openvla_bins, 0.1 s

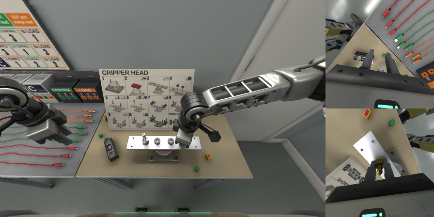R 81 132 442, 0 66 75, -37 70 -61, 21. L -350 105 397, 0 66 76, -54 -63 55, 34. Base. Head 0 49. Camera 1358, 0 -66 -75

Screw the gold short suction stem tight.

128 128 128 128 130 131 0 128 128 128 128 128 128 79 128 128 128 128 128
